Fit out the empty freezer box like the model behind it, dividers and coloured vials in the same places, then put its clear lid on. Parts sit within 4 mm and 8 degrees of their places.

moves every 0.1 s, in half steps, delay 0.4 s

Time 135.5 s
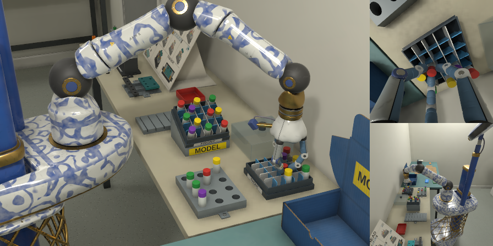C528 R563687543498600502565500576020t500482647i516510647m485509646e497592576

R500486500
R500460500m500501500
R481448490500506500500
R448454473500516500500e468454509
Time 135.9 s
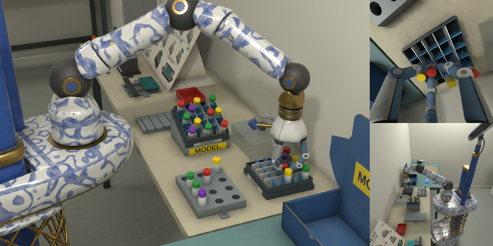C528 R563687543498600502565500576028t500478647i519511647m481511647e497592576

R421470459499524498500
R407484453499530498500
R401494451498530501500
R398498447498532501500
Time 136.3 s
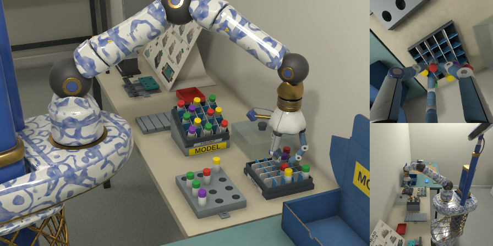C528 R558678541498600502568500573028t500477647i519511647m481511647e493585577

R401498448498532501500e465464493
R402500449498530501500e469468492
R401500451498530501500e471470488
R399500449498532501500
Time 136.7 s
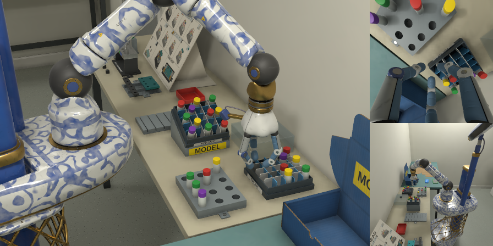C528 R538676530500600501583499556028t500477647i519511647m481511647e484574576

R413512456498528501500
R439534468498518501500
R466548482498510501500
R486546493
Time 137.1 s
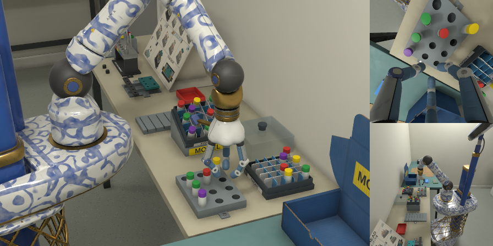C528 R517676520501600501593499536029t500477647i519511647m481511647e477567573

R496532498
R500514500
R500504500
hold
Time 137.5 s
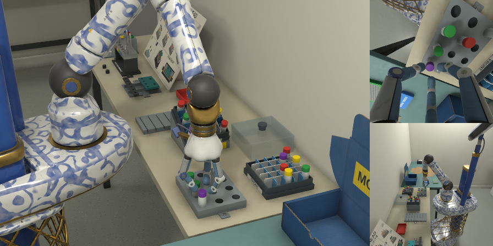C528 R509686515500600500596500528029t500477647i519511647m481511647e479568569

hold
Rt500506500i495497500m504497500
hold
Rt500506500i495497500m505497500
Rt500506500i495497500m505497500
Rt500504500i495497500m505497500
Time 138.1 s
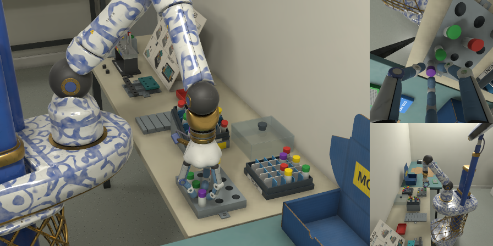C528 R508687515500600500596500528028t500478647i519511647m481511647e480569568

Rt500505497i494496496m506496496
Rt500509494i488493492m512493492
Rt500514492i483490489m517490489
R500488500t500513493i484491490m516491490
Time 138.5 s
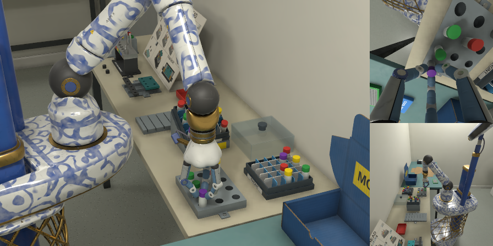C528 R508687515500600500596500528017t500484648i514509648m485509648e480569568

R500466500m516491491
R504444505t500512494
R512430514e466478528
R526428531
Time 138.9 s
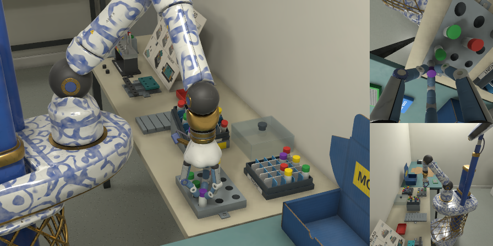C528 R509685515500600500596500528014t500485646i513508646m486508646e479568568

R544436549
R556448563
R563462572
R567476577
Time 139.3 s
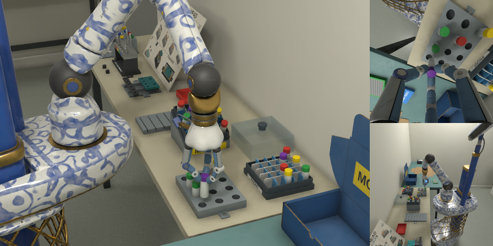C528 R511672518501600500596499528014t500485646i513508646m486508646e472564574

R569490578e515520542
R569496578
R567500579
R566504578
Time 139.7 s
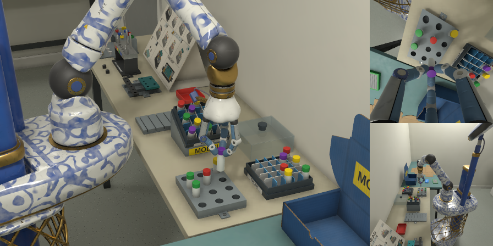C528 R524664533500600500596500528014t500485646i513508646m486508646e470563581

R563510572
R549520555
R525532529
R506530508e513516510
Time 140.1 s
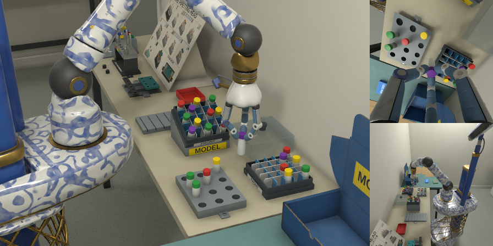C528 R538664549500600500596500528014t500485646i513508646m486508646e475569589

R499516498
hold
hold
hold
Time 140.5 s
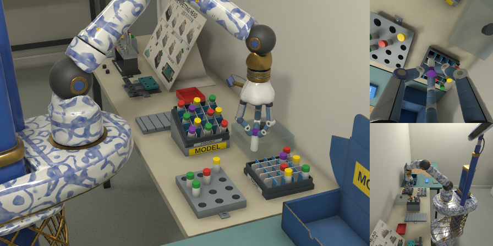C528 R545670557500600500596500528014t500485646i513508646m486508646e479574593

hold
R500516503
R498534504500502497500
R500542503
R498540501
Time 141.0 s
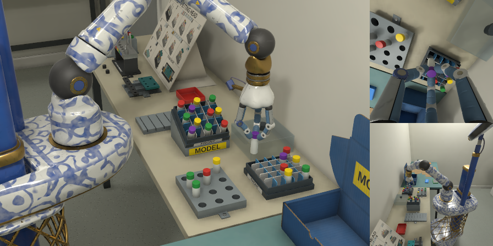C528 R545670557500600500596500528014t500485646i513508646m486508646e479574593

R500542500
R500546500
R499542498
R500532500
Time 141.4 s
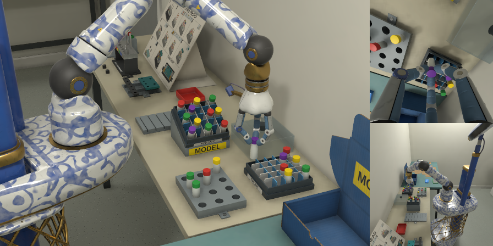C528 R544678557501600500596499527014t500485646i513508646m486508646e481577593

R499518498
hold
hold
hold
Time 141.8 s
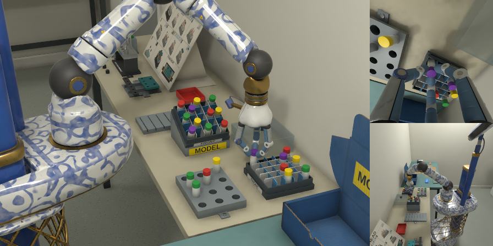C528 R545685558501600500596499527014t500485646i513508646m486508646e484580593

Rt500509496i488494494m512493493
Rt500503499i496498498m504498498
Rt500499500i501500500m499500500
Rt500499500i501500500m499501500
Rt500498500i501501500m499501500
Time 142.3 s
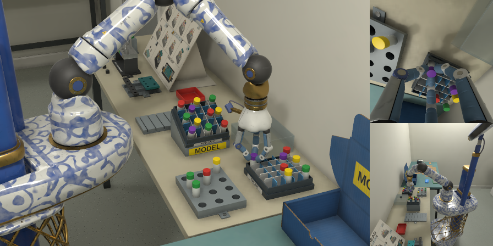C528 R544687557501600500596499527014t500485646i513508646m486508646e485580593

Rt500498500i502501500m498501500
Rt500495500i504502500m496502500
Ri504502500m497502500
hold
hold
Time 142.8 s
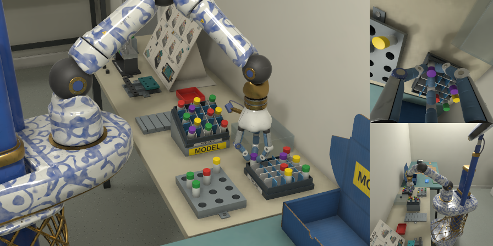C528 R544687557501600500596499527020t500482647i515509647m484509647e485580593

R500494500
R501472502
R494452500e478480505
R462450493
R427462488
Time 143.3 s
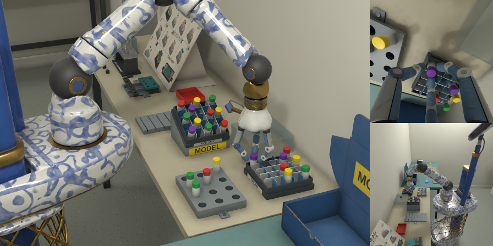C528 R544687557501600500596499527028t500478647i519511647m481511647e485580593

R404478482500502503500
R398496482
R419522485
R444542490e499498498
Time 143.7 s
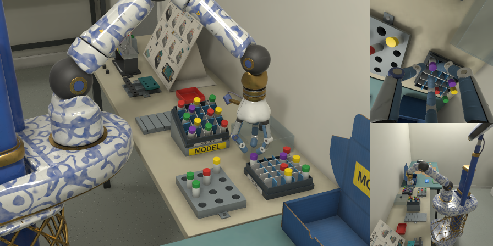C528 R540678556502600500596498527028t500478647i519511647m481511647e477572593

R471550493
R490542498
R499524498
hold
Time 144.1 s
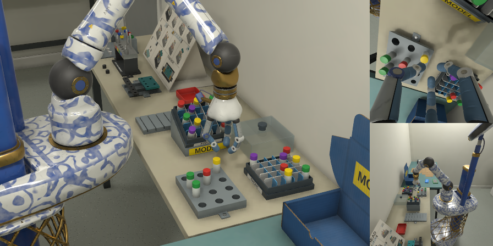C528 R521679553501600500597499526028t500478647i519511647m481511647e470566591

hold
hold
R503500500t500505500i496498500m504497500
R504502499
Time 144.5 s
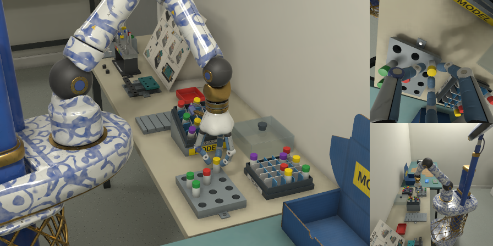C528 R519687552500600500597500526028t500478647i519511647m481511647e473568591

Rt500505500i496498500m505497500
Rt500505500i495497500m505498500
Rt500501500i499500500m505498500
Rt500501499i499499499m501500499
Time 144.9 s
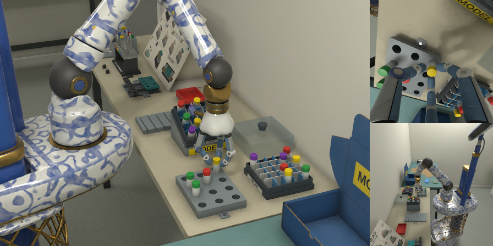C528 R519687552500600500597500526022t500482647i517510647m483509647e473569591

Rt500506497i492495496m507496496
Rt500510495i487492493m511493493
Rt500510496m511493494
hold
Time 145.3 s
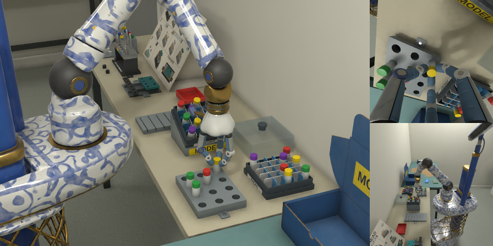C528 R519687552500600500597500526018t500483647i516509647m486508647e473569591

hold
R500496500
R500474500
R500450500
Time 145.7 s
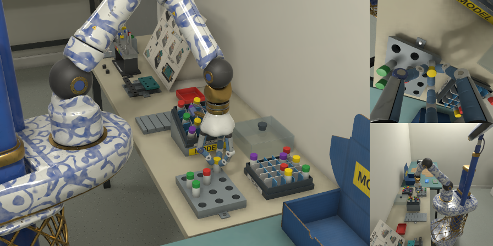C528 R519687552500600500597500526015t500485646i514509646m487507646e473569591

R500424500
R508412501t500511495i487492493m512493493
R537420500t500512494i485491492m514492492
R569438502t500513494i484490491m516491491e521516509
R598464501500498503500e554540512
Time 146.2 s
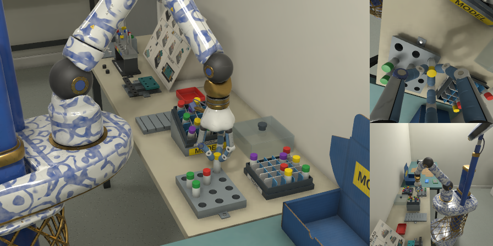C528 R519680552501600500597499526015t500485647i514509646m487507646e467564590

R609486502498496501500m515491491e572554505
R612502502500496500500e577560495
R602512503e572560489
R569528502502498499500
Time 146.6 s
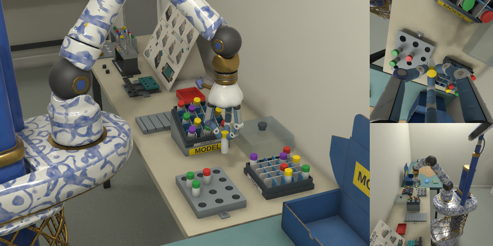C528 R532664553500600500596500527014t500485646i514509646m488507646e469566591

R531540500
R508530501
Rt500511495i486491492m513492493
Rt500509496i489492494m510494495
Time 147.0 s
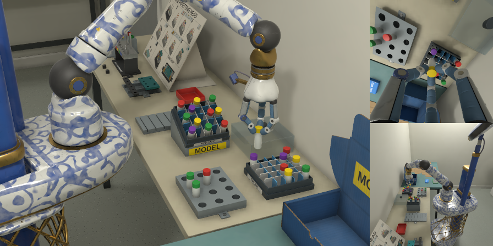C528 R551665553499600500596501528014t500485646i514509646m488507646e484578590

hold
R500504500
R500518500
R502532499501500502500
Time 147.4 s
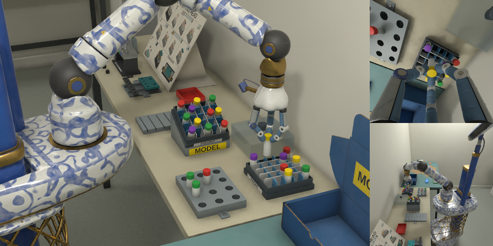C528 R553670553500600500596500529015t500485647i514509646m487507646e485579590

R500538500
R499538498
R499544498
R500548500
